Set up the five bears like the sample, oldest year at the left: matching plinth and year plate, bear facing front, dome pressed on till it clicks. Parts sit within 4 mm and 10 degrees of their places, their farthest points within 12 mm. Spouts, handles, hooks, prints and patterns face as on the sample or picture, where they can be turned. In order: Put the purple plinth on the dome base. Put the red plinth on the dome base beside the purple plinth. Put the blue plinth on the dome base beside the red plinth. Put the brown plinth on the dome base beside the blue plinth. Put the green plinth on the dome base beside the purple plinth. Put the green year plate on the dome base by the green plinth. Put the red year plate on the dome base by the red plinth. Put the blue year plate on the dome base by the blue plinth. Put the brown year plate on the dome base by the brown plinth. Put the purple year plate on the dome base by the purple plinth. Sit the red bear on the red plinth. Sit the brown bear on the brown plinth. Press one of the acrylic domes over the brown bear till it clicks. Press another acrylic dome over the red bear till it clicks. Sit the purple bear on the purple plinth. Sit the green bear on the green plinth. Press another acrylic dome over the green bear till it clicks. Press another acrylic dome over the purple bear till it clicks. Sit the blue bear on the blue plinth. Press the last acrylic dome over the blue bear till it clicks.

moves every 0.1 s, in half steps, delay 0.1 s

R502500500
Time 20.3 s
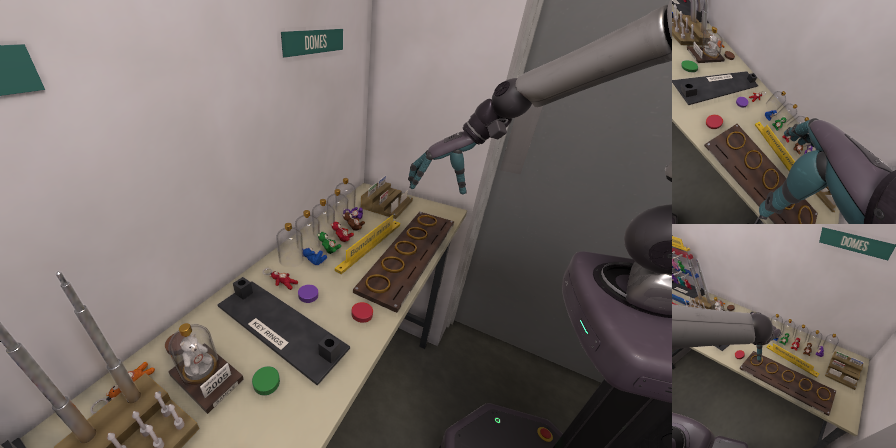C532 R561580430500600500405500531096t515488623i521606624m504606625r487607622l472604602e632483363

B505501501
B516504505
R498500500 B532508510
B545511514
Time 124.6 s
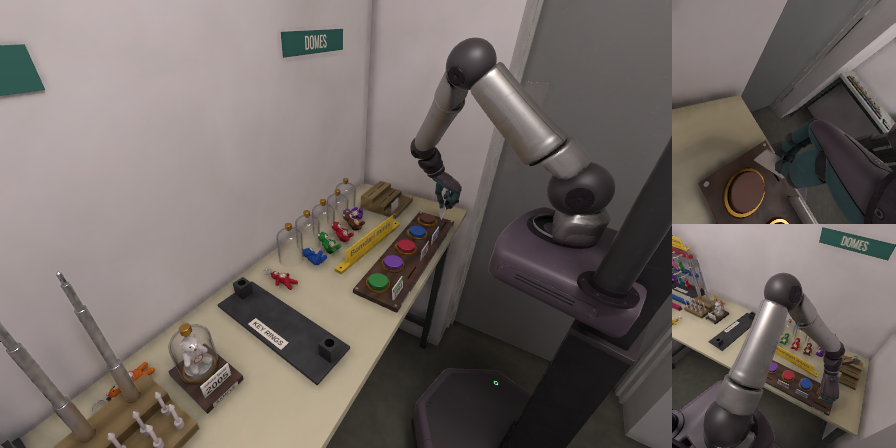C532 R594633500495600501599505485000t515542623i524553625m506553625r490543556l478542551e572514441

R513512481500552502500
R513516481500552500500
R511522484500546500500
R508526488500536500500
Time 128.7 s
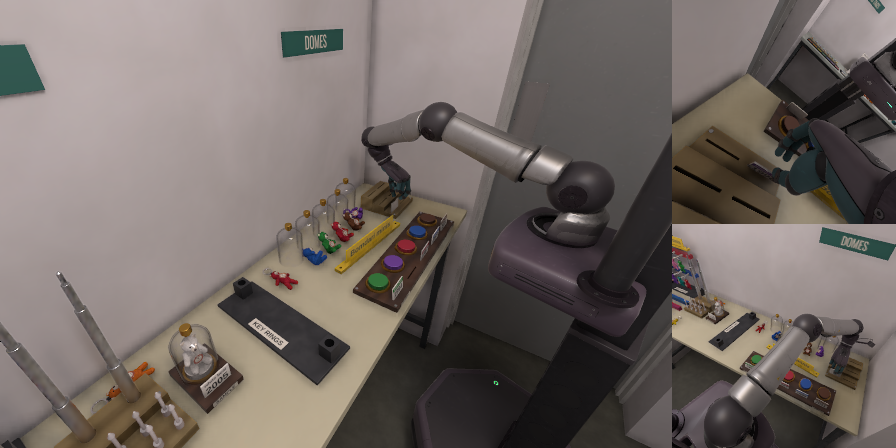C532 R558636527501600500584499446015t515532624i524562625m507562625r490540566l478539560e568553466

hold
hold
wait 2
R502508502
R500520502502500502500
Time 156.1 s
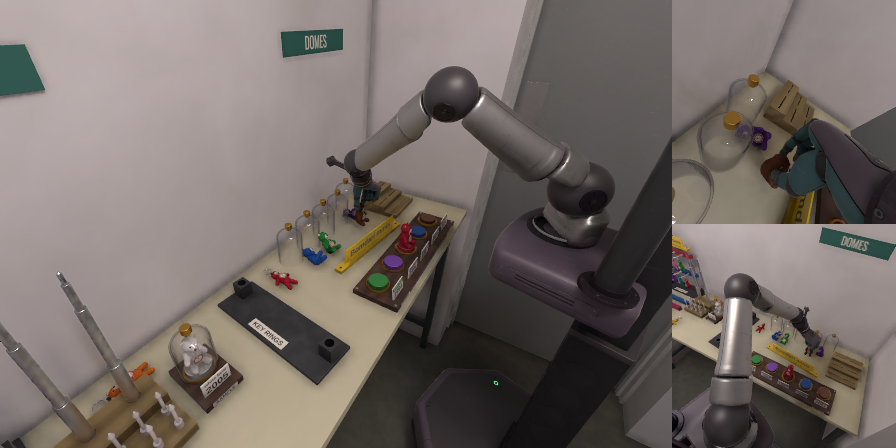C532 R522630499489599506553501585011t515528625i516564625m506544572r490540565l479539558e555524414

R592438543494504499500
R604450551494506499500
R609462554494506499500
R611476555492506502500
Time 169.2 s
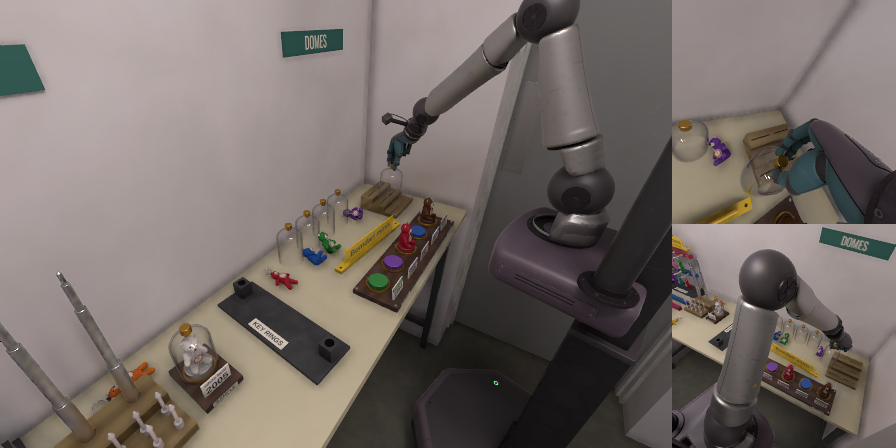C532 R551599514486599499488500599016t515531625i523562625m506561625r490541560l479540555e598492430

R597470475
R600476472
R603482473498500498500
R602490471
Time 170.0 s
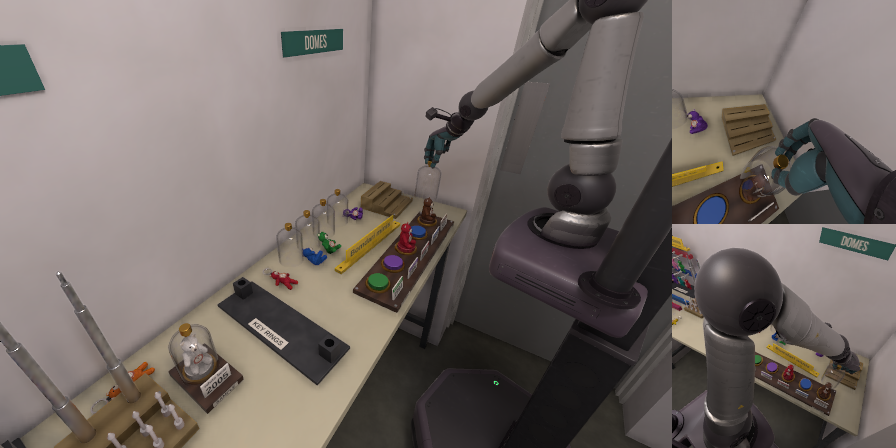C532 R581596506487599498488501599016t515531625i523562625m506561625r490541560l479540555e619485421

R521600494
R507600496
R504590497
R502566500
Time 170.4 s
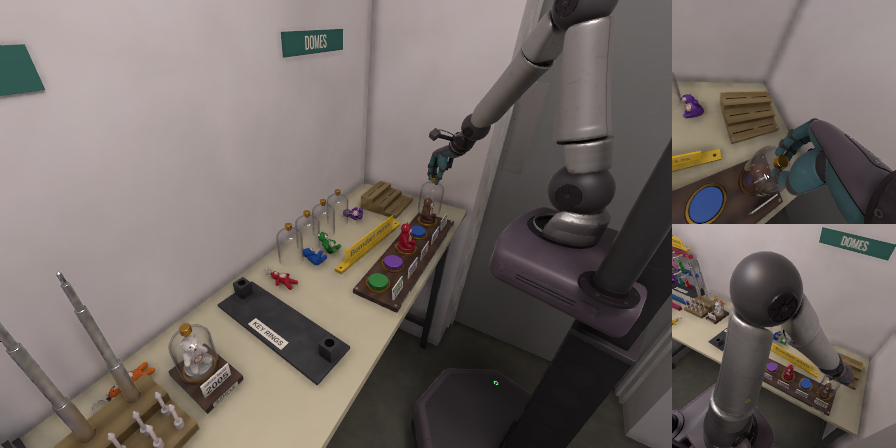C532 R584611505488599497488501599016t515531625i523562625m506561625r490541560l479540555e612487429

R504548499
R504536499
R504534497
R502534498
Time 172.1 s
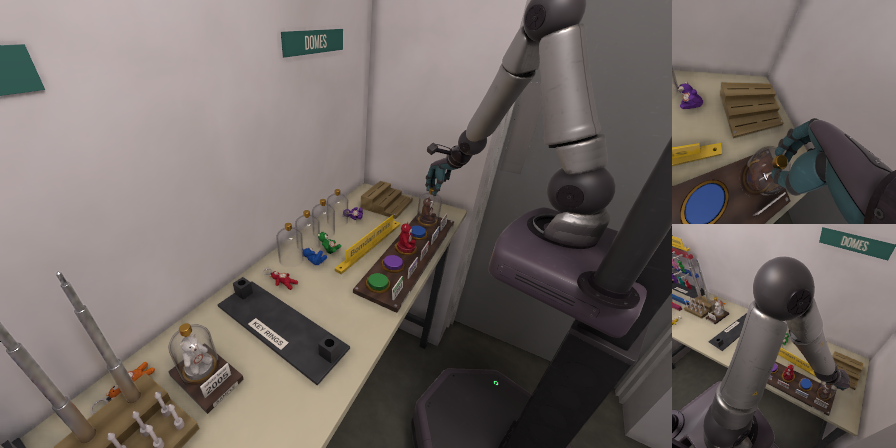C532 R584619505488599497488501599016t515530625i524562625m506560625r490541560l479540555e604492436

R502492500i500498500m500496499
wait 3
Rt500503499i500499500m500499499
Rt500501500i500501500m500501500
Rt500498500i500502500m500502500
Rt500496500i500505500m500504500
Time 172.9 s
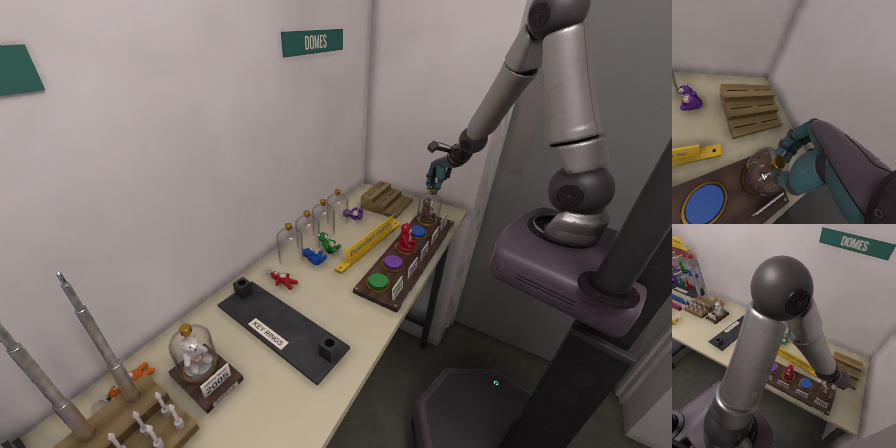C532 R584618505488599497488501599016t515530625i524562625m506560625r490541560l479540555e605491435

Rt500493500i500507500m500509500r500500501l500500501
Rt500495499i500505500r500500502l500500502
Rr500499504
Rt500500499l500500502
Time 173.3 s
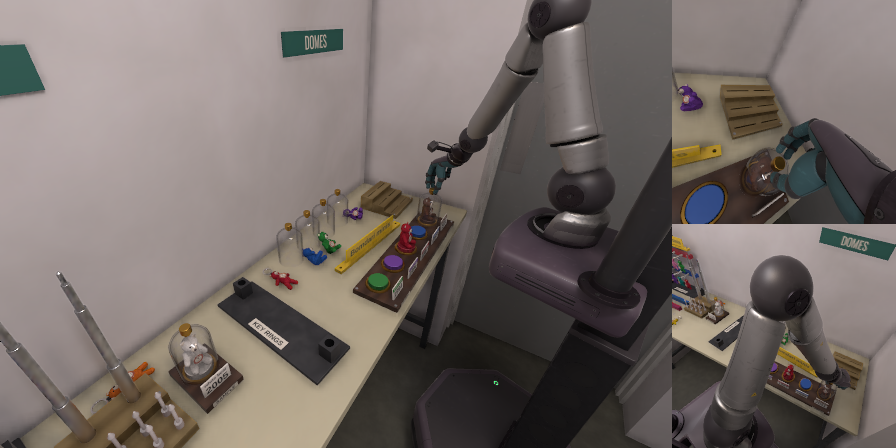C532 R584618505488599497488501599029t515524625i524568625m506568625r490541561l479540556e605491435

Rt500501500l500500502
Rr500500502
R502490498
R502470498l500499501
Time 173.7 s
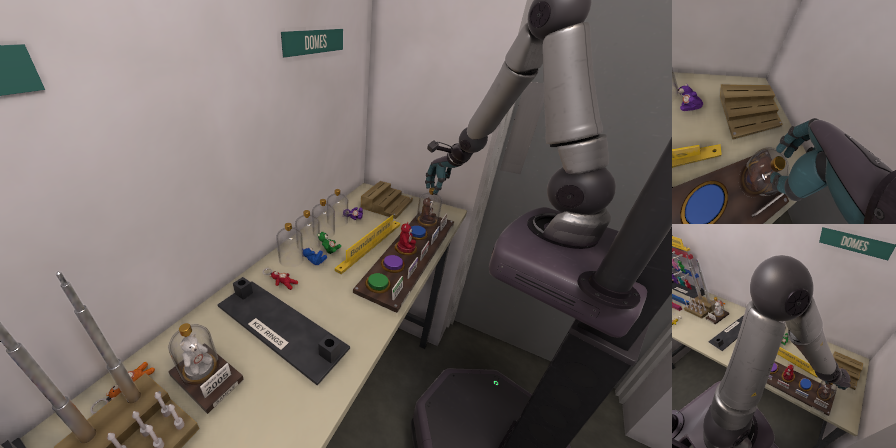C532 R584618505488599497488501599030t515524624i524569625m506569625r490540565l478540558e605491435

R480458500500496502500
R442458505500490502500
R404470509500482502500
R374482511500476500500
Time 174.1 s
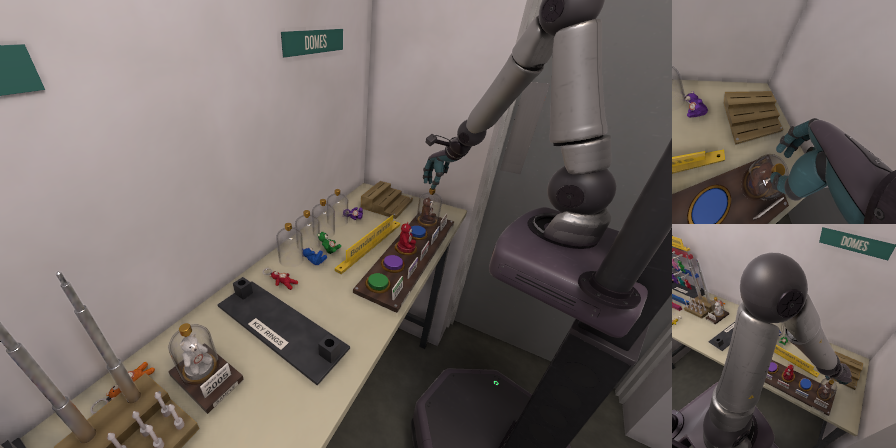C532 R579612505487599497485501599029t515524624i524569625m506569625r490540566l478539559e608489432

R362492511500474500500
R357496510500474502500
R357500510500474502500
R357502510500474502500
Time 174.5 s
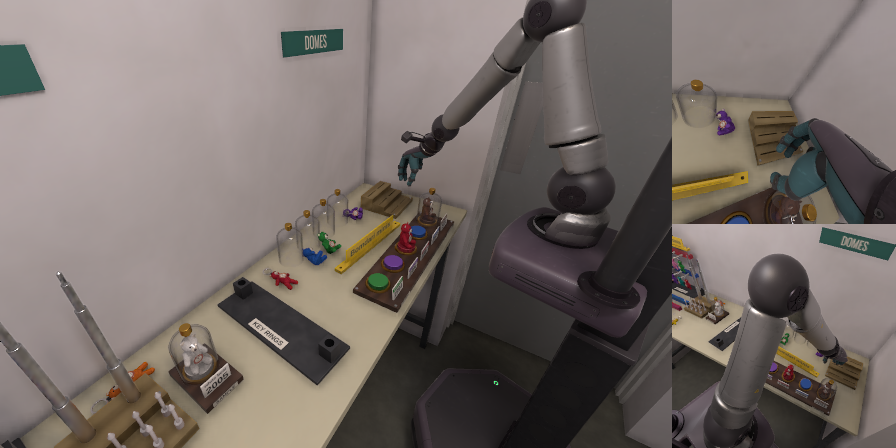C532 R558611507488599495471501596029t515525624i524569625m506569625r490540566l478539559e603491434

R357504510500474502500
R357506510500474502500
R357508510500474502500
R358508512501474504500e458550555
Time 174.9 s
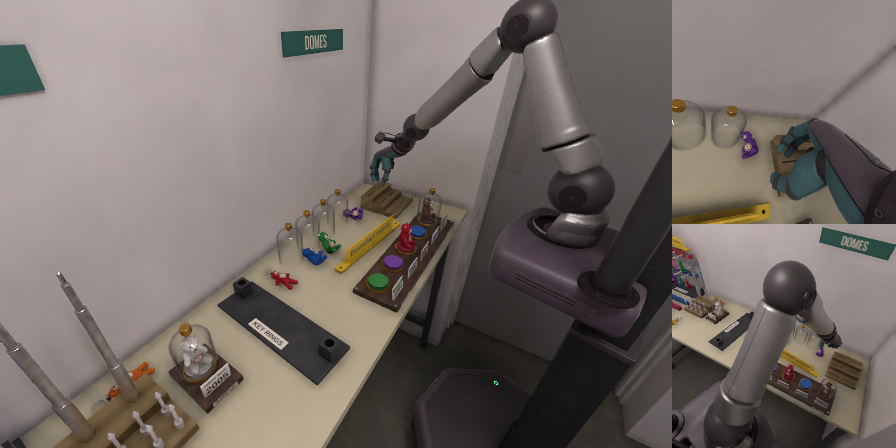C532 R534612509488599494458501591029t515525624i524569625m506569625r490540566l478539559e596497440

R360510512501474504500e461556559
R364512513501474504500e461562559
R382514509500478502500e461560551
R408514508500484502500e467552539
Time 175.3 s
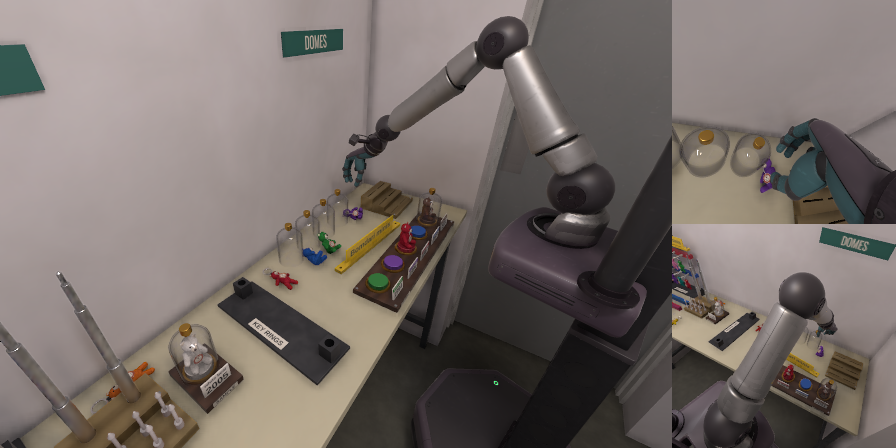C532 R512614511489599492445500584029t515525624i524569625m506569625r490540566l478539559e589505449

R442510504500488502500
R470506502
hold
hold
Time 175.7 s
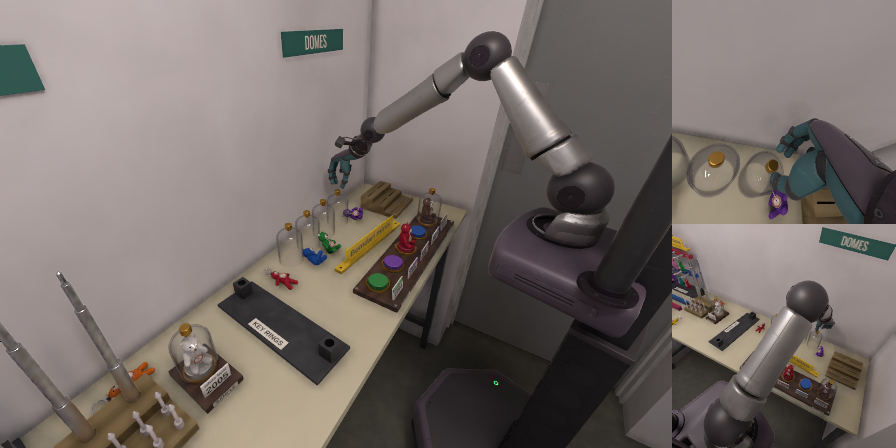C532 R502616512489599491440500580029t515525624i524569625m506569625r490540566l478539559e585512454

hold
hold
R502510500
R502522500502502500500
R502532500
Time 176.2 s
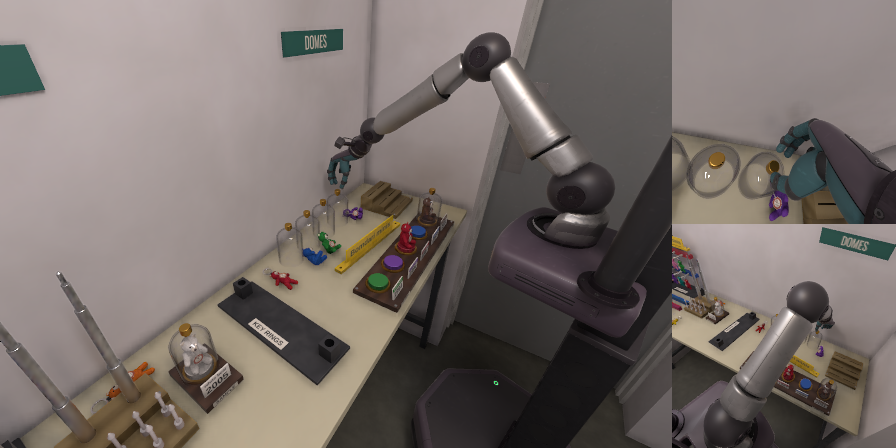C532 R501616512488599491440500580029t515525624i524569625m506569625r490540566l478539559e585512454

R502534498
R502532498500500500500
R502526498
R500518498
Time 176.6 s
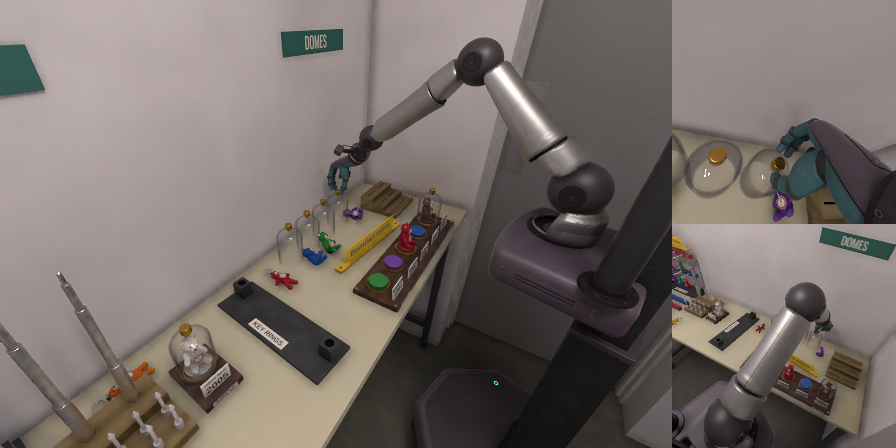C532 R501622512489599492440500580029t515525624i524569625m506569625r490540566l478539559e581515454

hold
hold
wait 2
Rt500505500i500496500m500495500
hold
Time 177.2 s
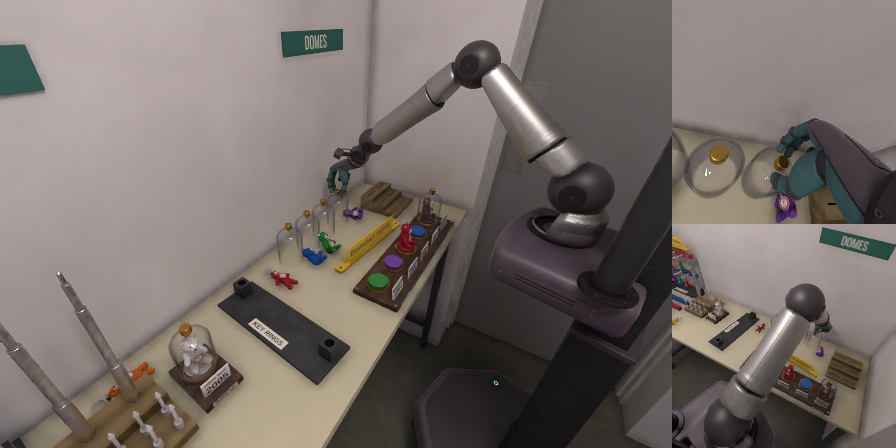C532 R501624511489599492440500580029t515525624i524569625m506569625r490540566l478539559e580516455

Ri500495500m500495500
Rt500504500i500495500m500495500
Rt500504500i500495500m500495500
Rt500499500i500495500m500495500
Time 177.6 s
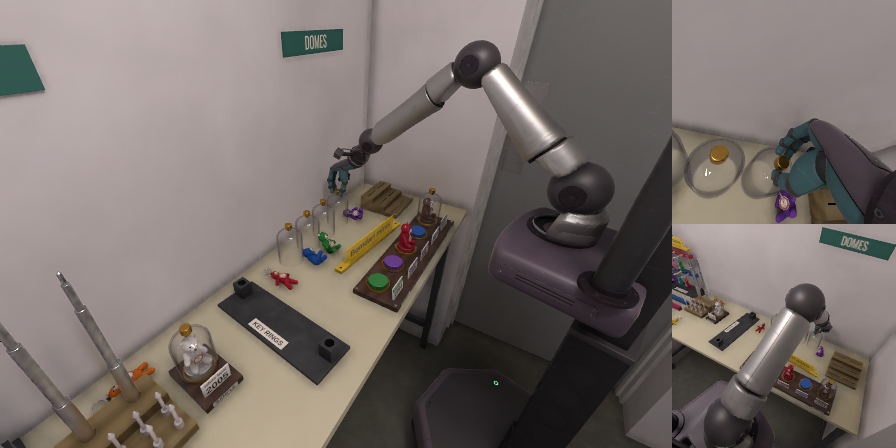C532 R501624511489599492440500580019t515529624i524563625m506563626r490540566l478539559e580516455

Ri500495500m500499500
Ri499495500m500500499
R504498499t500503500i499499500m500498499
Rt500508499i499499499m500496499r500500499l501500499
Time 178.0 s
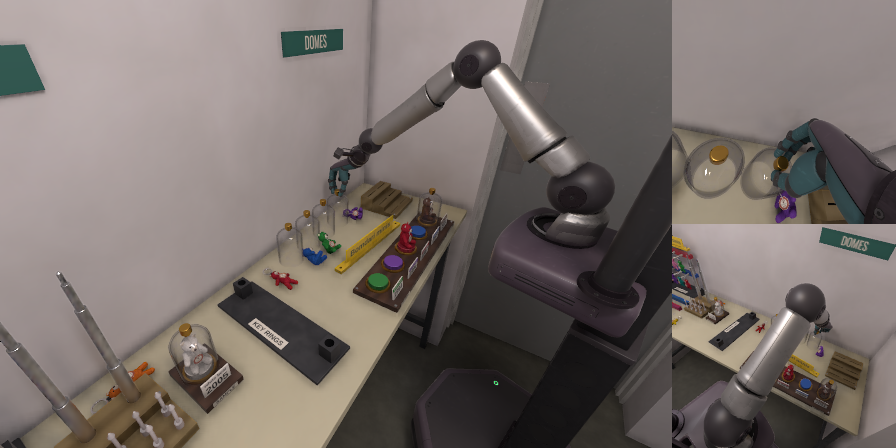C532 R501624511489599492440500580017t515527625i524558626m506561626r490540566l478539559e580516455

R506492499r500500497l501500497
R509478496i500498499
R519460484i500497499r500500497
R538440468m500496498l500501498
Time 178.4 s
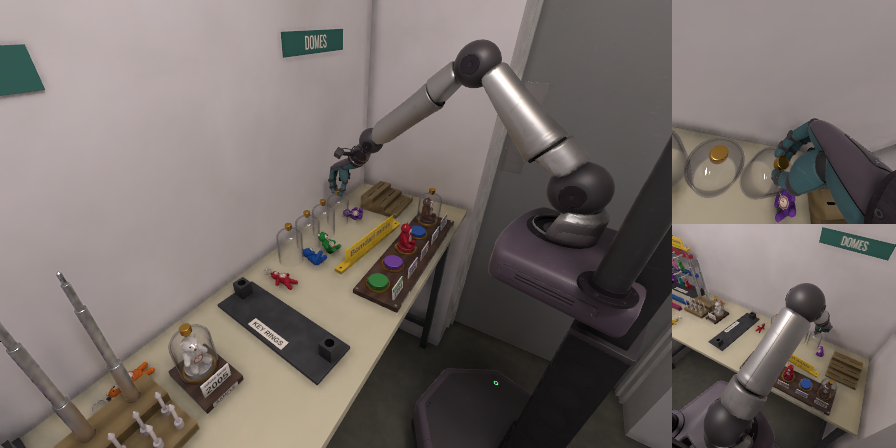C532 R501623511489599492440500580015t515529625i524559625m506561626r491540563l479539557e581515454

R558426452r499501498
R573422438
R582424433
R584430430
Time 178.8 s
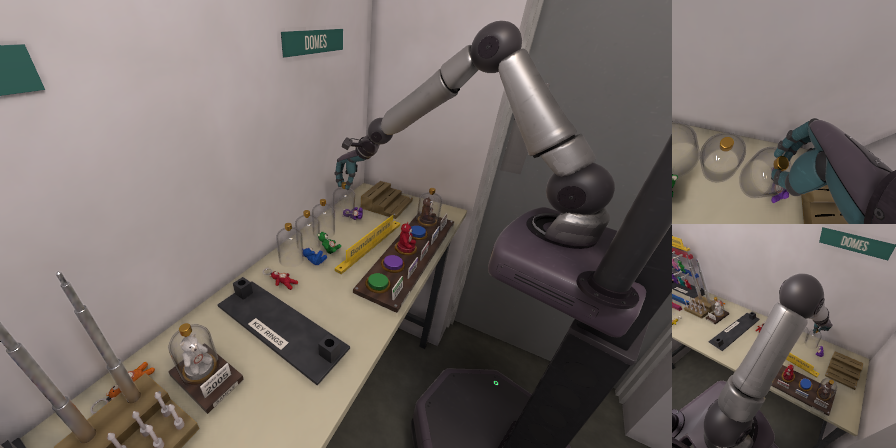C532 R508613505488599492440499580015t515529625i524559625m506560626r490541561l479540555e588505448

R575442436
R561460449
R542478465
R525490481
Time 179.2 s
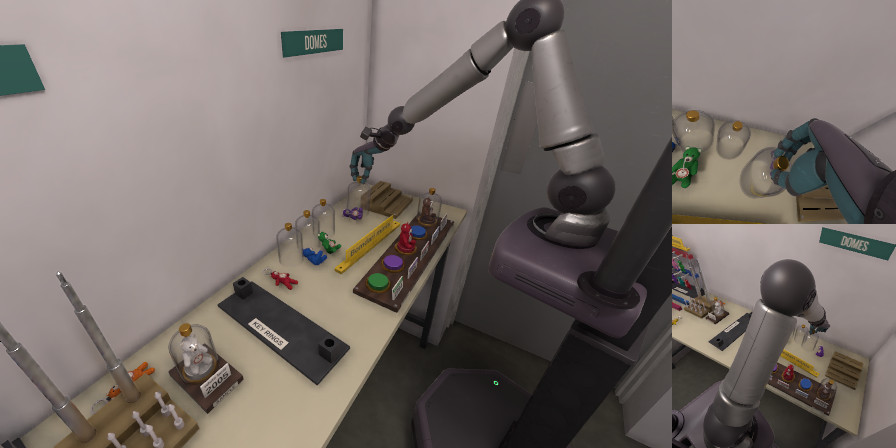C532 R520603495488599492440499580015t515529625i524559625m506560626r490541561l479540555e598495438

hold
hold
hold
hold
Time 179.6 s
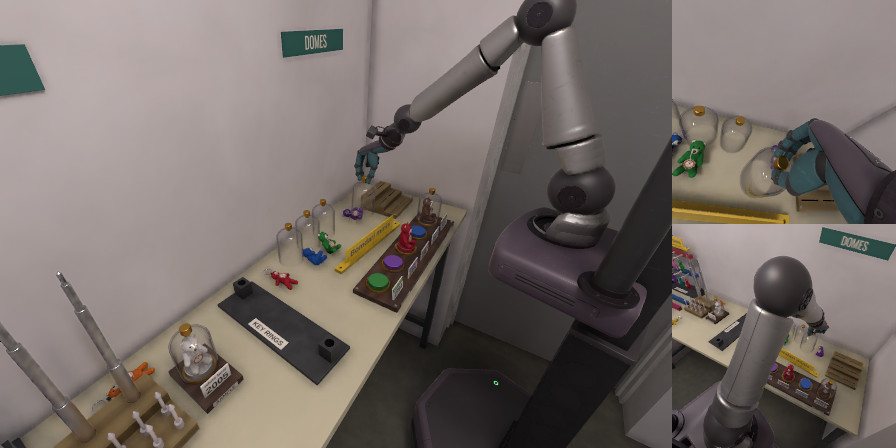C532 R523602493489599492440500580015t515529625i524559625m506560626r490541561l479540555e601493436

R507480496500504500500
R514462489500508500500
R530448476500520500500
R547446460500532498500
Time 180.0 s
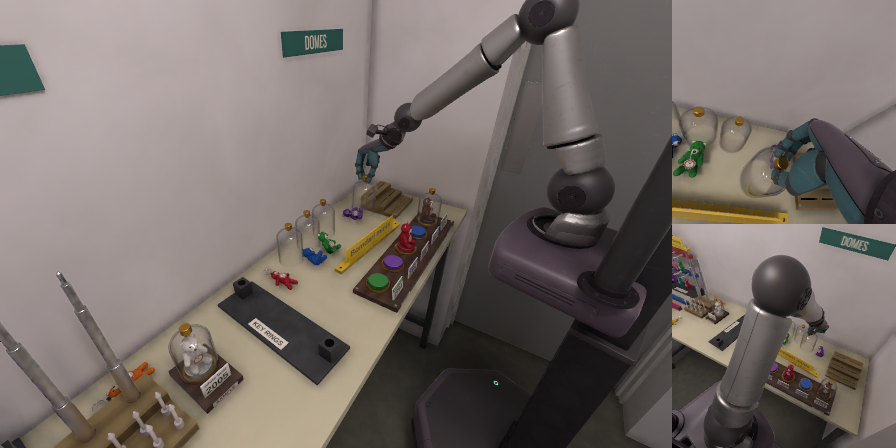C532 R524600492489599492441500581015t515529625i524559625m506560626r490541561l479540555e602492434

R561456447500544498500
R570468441500550498500
R573480438500552498500e527478411
R574490440500552498500e533482430
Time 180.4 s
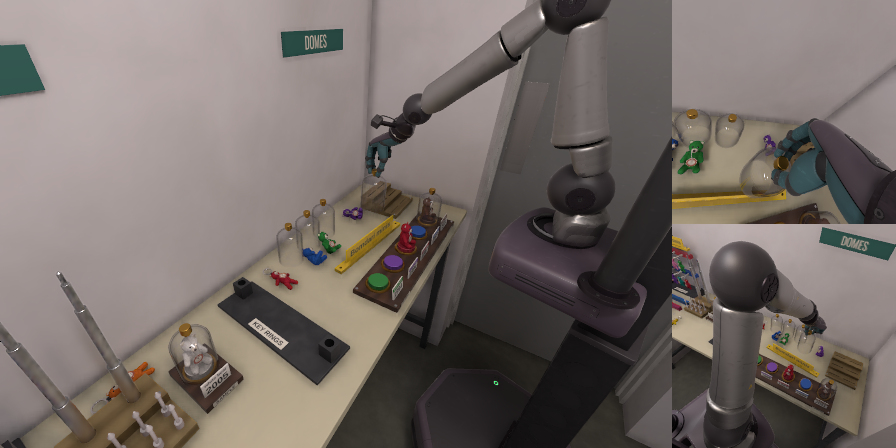C532 R531593485488599494459500591015t515529625i524559625m506560626r490541561l479540555e604487419

R574498440500554498500e537486448
R574506440500554498500
R574510440500554498500
R574514440500552498500
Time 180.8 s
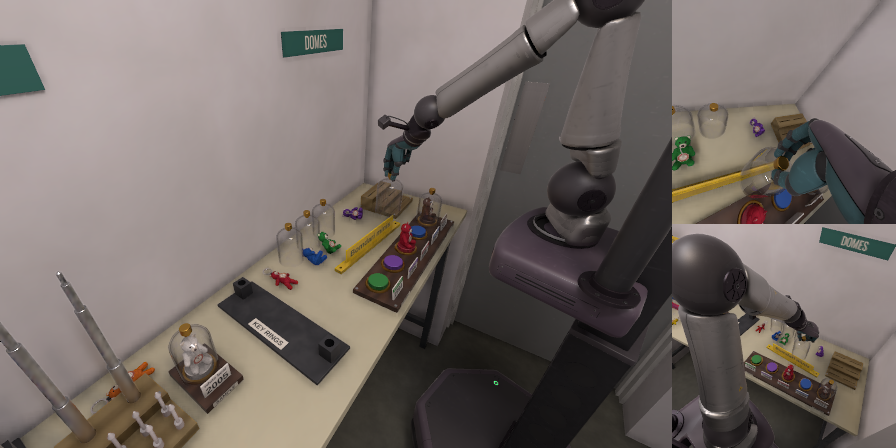C532 R543593475487599497487501599015t515529625i524559625m506560626r490541561l479540555e610485409

R572524441500550498500
R565536446500546498500
R547564462500534498500
R526590478
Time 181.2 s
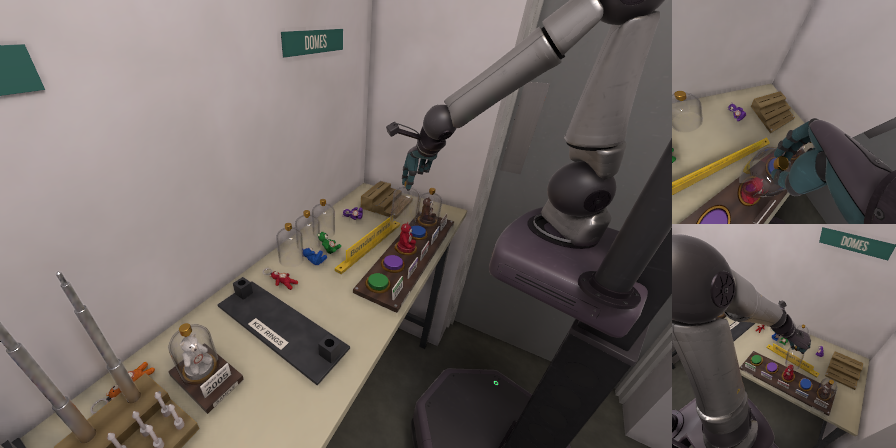C532 R554596466488599500514501599015t515529625i524559625m506560626r490541561l479540555e614484406

R513604491
R505604497
R504582499
R504560499
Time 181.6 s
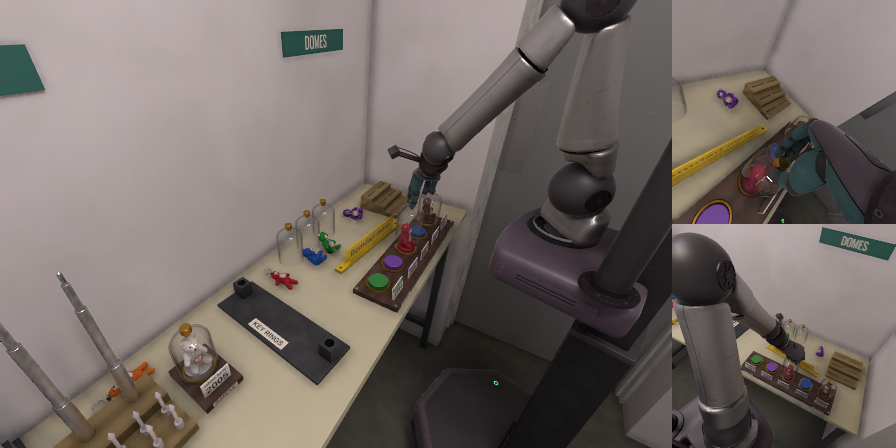C532 R557611464489599501523501597015t515529625i524559625m506560625r490541561l479540555e600487404

R504542499t501506499i499498500m500496499
R504536501
R504536499
R504536499
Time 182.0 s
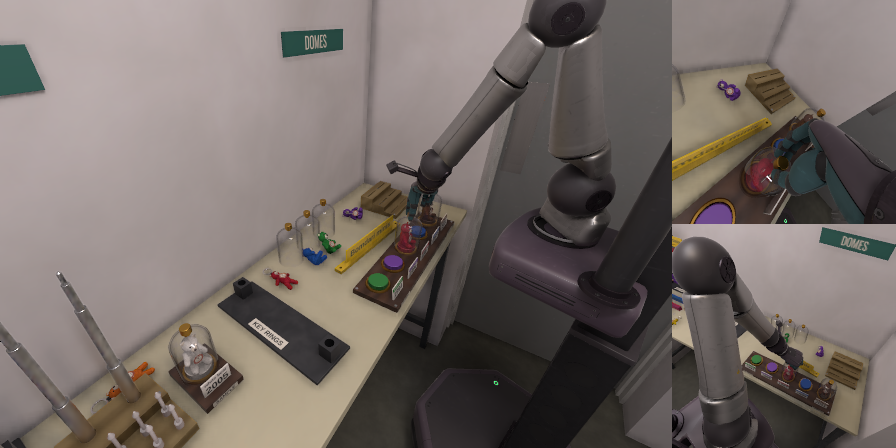C532 R557620464488599501522501597015t516529625i524559626m507560626r490541561l479540555e589492403

R504534497
hold
hold
R505528497
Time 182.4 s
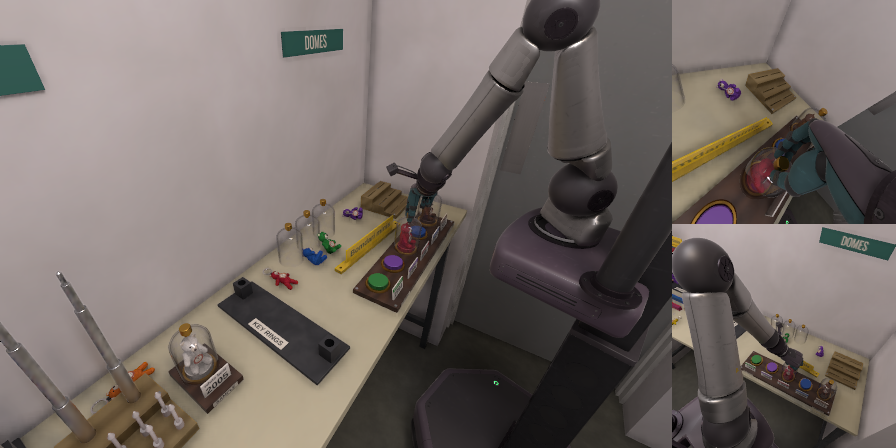C532 R557621464488599502523501597016t516527625i524558626m507558623r490541561l479540555e587493403

R505522497
R504512497
R504504497
R505494497
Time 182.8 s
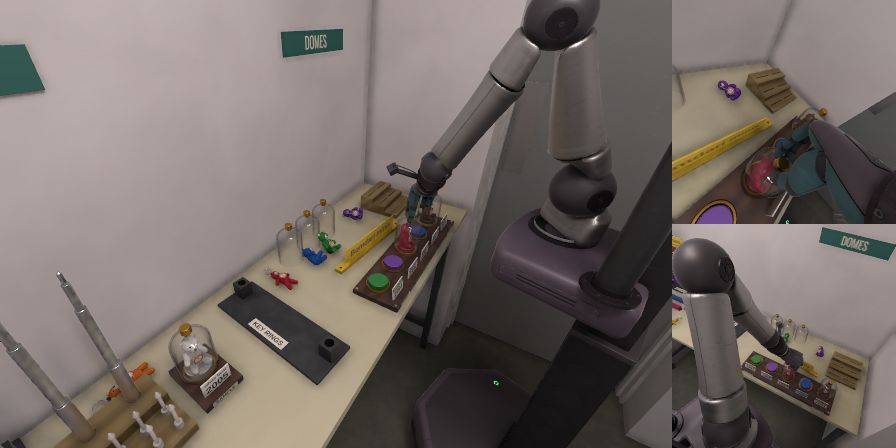C532 R557621464488599501522501597016t516527625i524558626m507558623r490541561l479540555e588493403

R505486497
R505480497
R504482499t499506498i500497499
hold
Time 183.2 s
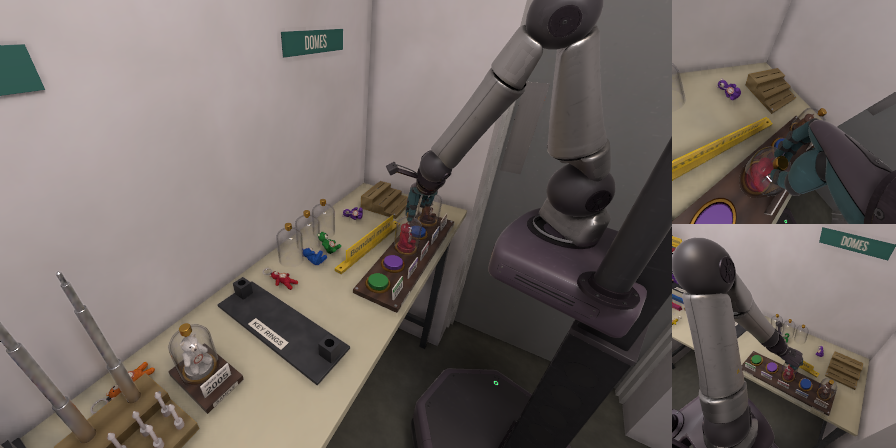C532 R557620464489599501522501597016t516528625i524559626m507559626r490541561l479540555e590492403

hold
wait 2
Rt500503499i499498499m500498499
Rt501500500i500501500m501500500
Rt500498500i500502500m500502500
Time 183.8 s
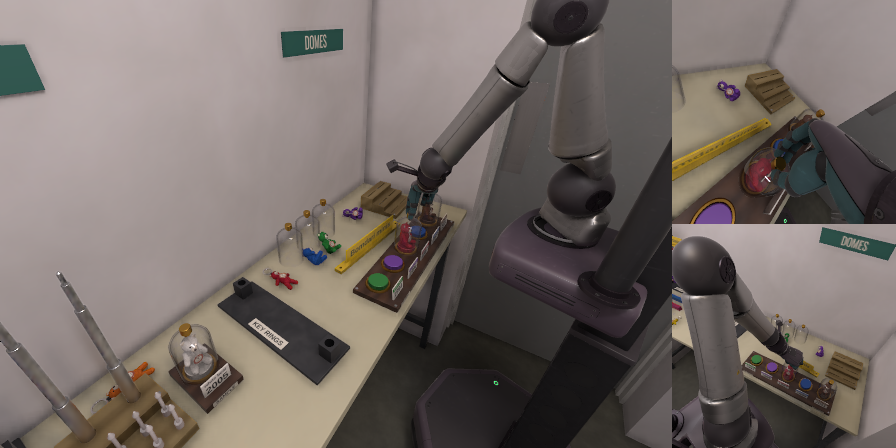C532 R557618464489599501523501597016t516528625i524559626m507559626r490541561l479540555e591491403

Rt500496500i500504500m500505500
Rt500492500i500511500m500511500r500500501l500500501
Rt500495500i500509500m500509500r500500502l500499502
Rt499500500l500499503
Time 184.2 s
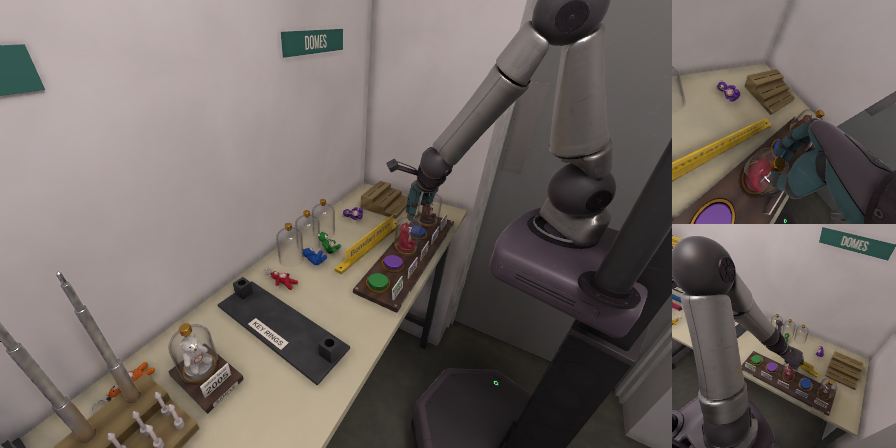C532 R557618464489599501523501597025t516524625i524564626m507564626r490541561l479540555e591491403

Rm499501500r500500502
R504492501r500500502
R504480501i500499500r500500502l501500502
R504468501r500500502
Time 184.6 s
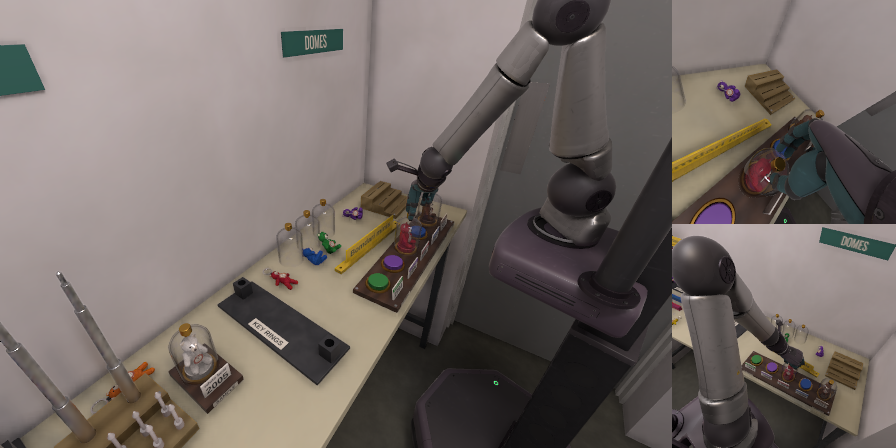C532 R557617464489599501523501597031t515524625i524570626m506570626r490540564l478539558e592491403

R504464499
R504468499
hold
R502490500
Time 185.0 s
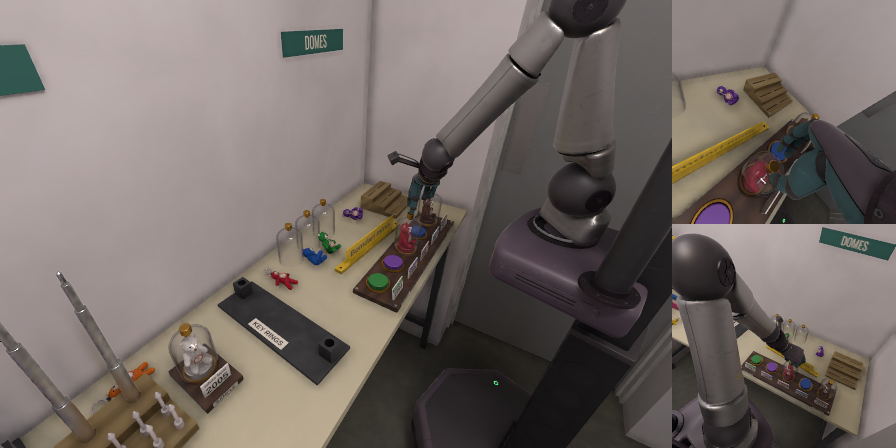C532 R557612464489599501523501597030t515524625i524569626m506569626r490540566l479539560e598488404

hold
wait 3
Rt500497501i499506501m500496497
Rt500486502i497518502m499483486
Rt500473500i496529500m499476469
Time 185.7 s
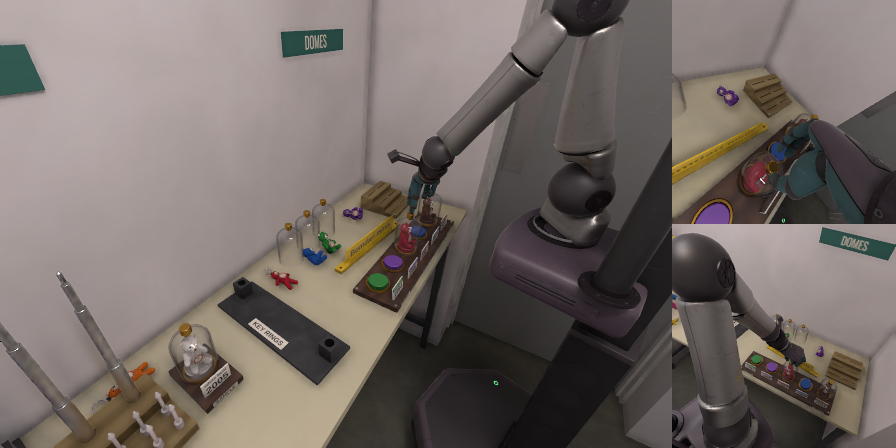C532 R557612464489599501523501597031t515523625i524570626m506569625r490540566l479539560e599488404

Rt501469497i495529497m500479460
Rt501477496i494519496m501492468
Rm501500481
Rm501500491
